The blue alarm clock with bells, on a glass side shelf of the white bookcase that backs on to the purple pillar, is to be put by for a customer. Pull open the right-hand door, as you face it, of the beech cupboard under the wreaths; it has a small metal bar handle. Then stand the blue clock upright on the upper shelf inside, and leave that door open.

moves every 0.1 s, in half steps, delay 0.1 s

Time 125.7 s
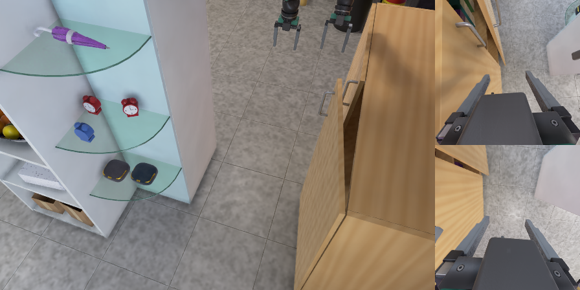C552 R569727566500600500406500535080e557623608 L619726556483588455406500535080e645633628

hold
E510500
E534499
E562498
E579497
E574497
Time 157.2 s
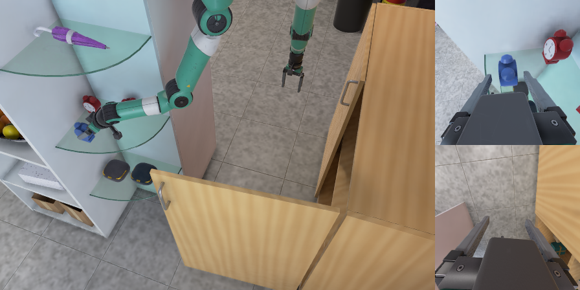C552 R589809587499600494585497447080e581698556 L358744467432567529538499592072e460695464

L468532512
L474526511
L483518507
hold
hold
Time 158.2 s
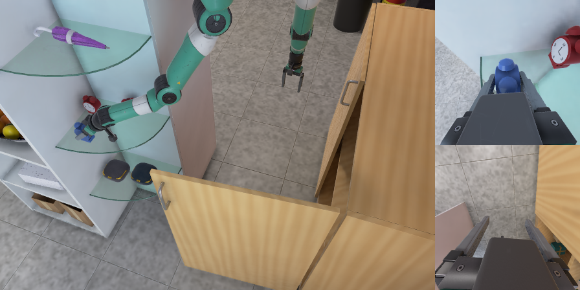C552 R589809587499600494585497447080e581698556 L352751470432567528538500592045e451690464

L500500500500500500460
L500498500
L500486500
L500472496
L503462481500496500500
L506458460500494500500
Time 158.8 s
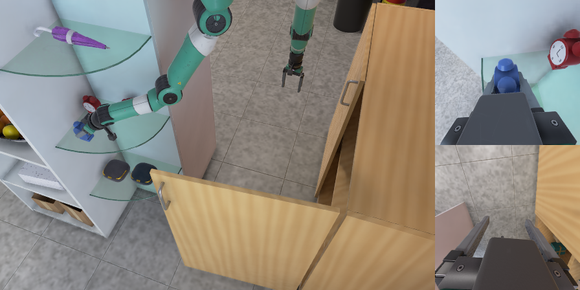C552 R589809587499600494585497447080e581698556 L352747469432567528538500593040e452691464

L510460428500488500500
L513466400500484500500
L520480379500478500500
L527494371500476500500
L538518372499474502500
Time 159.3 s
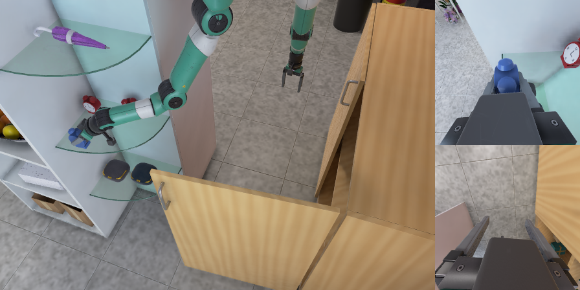C552 R589809586499600494585497447080e581698556 L356741449429567520526499597040e456692458

L548538383499474502500
L560562398498476499500
L567580418498476499500
L573592437498478499500
L578600456500478500500
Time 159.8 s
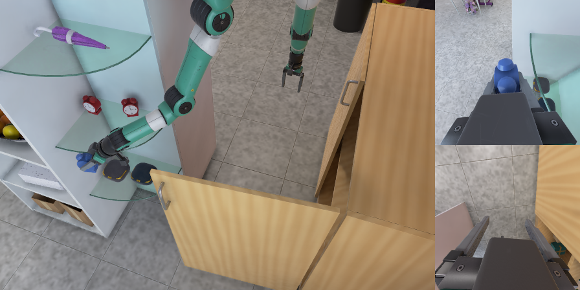C552 R589809586499600494585497447080e581698556 L368754428426567507509500600040e463695454

L585602473500480500500
L589602487500480500500
L593598496500480500500
L597594505500480500500
L602588514500478500500
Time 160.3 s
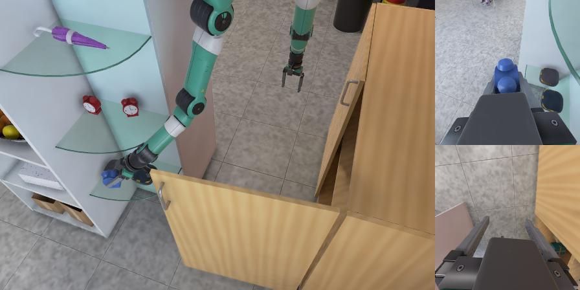C552 R589809587499600494585497447080e581698556 L387775425425566496494500600040e473699457

L605582521499478502500
L607576529498476499500
L610570532498474499500
L613564539499472497500
L616556542501470498500
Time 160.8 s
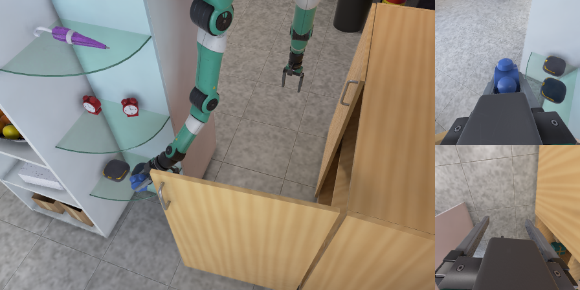C552 R589809587500600494585497447080e581698556 L407790430427566484479500598040e482702464

L613544543501470498500
L609534543500472500500
L605524537500470500500
L605514530500470500500
L607508522500466500500
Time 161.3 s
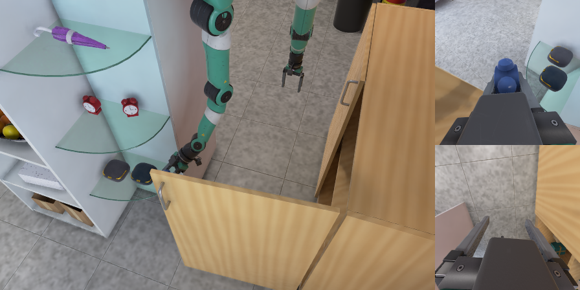C552 R589809587500600494585497447080e581698556 L433798440433567468456500590040e497703476

L611498513500462500500
L618494505500458500500e573484537
L623488496498456499500e570482538
L621486491498454499500e565480531
L619482483498454499500e565478524
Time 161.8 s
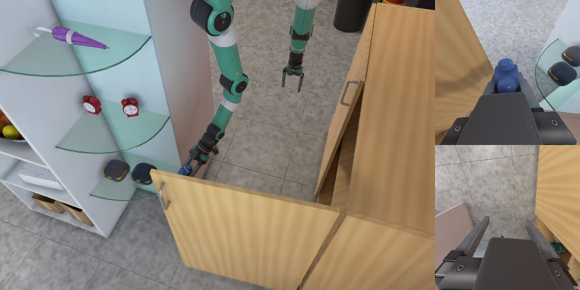C552 R589809587500600494585497447080e581698556 L457797441445567450433499574040e511700486

L618478480498454499500
L617476477499454497500
L615474476498454499500
L611470476498454499500
L608468477498454499500
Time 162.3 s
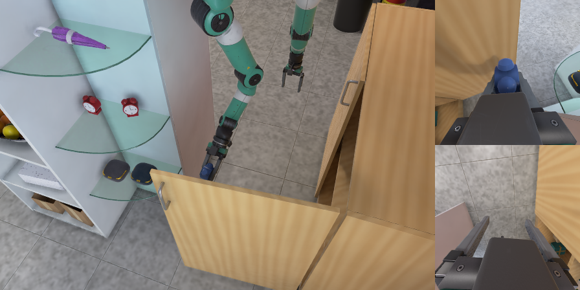C552 R589809587500600494585497447080e581698556 L479793438462567437414500551040e522695488

L607466479498454499500
L605466478498456499500
L605464479497456501500
L602462480497456501500
L599460481497454501500
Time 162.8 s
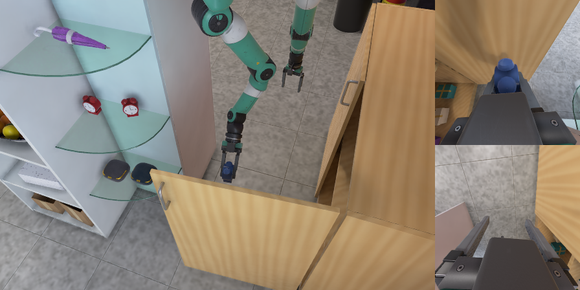C552 R589809586499600494585497447080e581698556 L502786434485567427402500521040e533689488

L595460484499454502500
L593460484500456500500
L589458487500456500500
L587458490500456500500
L586458492500456500500
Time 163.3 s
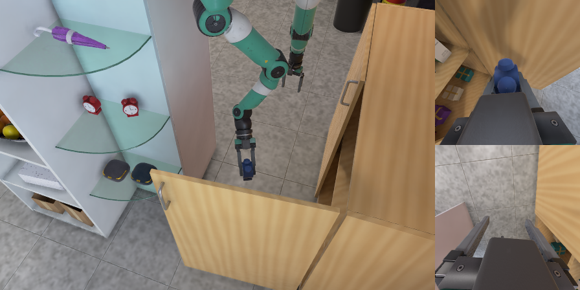C552 R589809587499600494585497447080e581698556 L524776430511567427401500485040e545681482

L583456495500456500500
L579456497500456500500
L572456501499460497500
L564458503499464497500
L551464503499470497500
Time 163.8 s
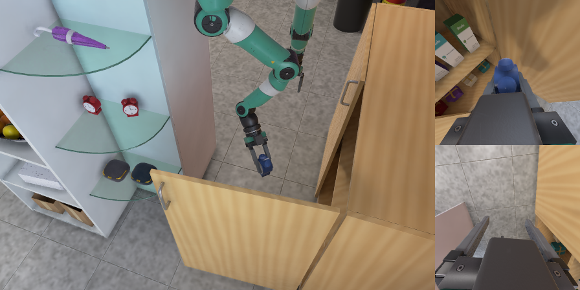C552 R589809586499600494585497447080e581698556 L539768430531567433409500458040e551676473

L538474502499478497500
L522484501498486499500
hold
L504498500500498500500
hold
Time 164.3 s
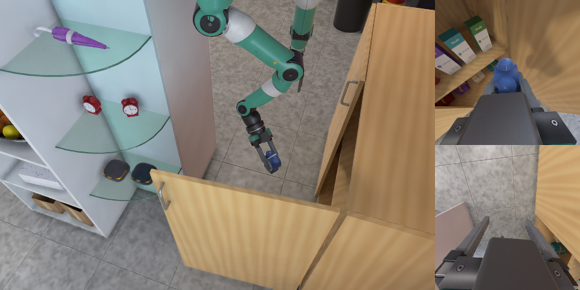C552 R589809587499600494585497447080e581698556 L546764430540566437416500446040e554672467

hold
hold
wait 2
B498502505
B496504514
R499502497 B494506525
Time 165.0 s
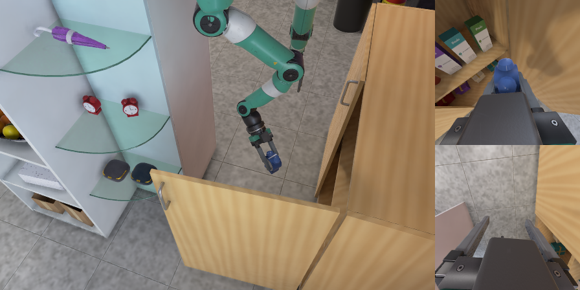C552 R588809587500600494586497448080e581698556 L546764430541567438416500446040e554672467

B491509536
B488512546
B486514554
B484515562
B482517569
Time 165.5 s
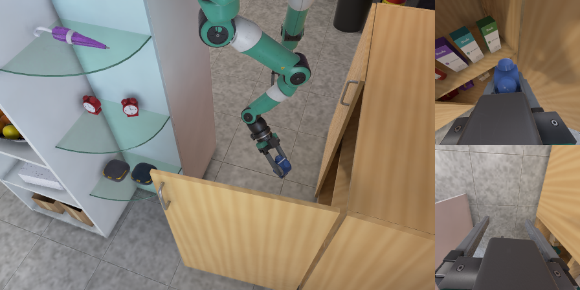C552 R571809586501600494594497465080e569698555 L558764424551567446427500431040e559672461

B480518574
B479519578
B479520580
B479520581
B479520580
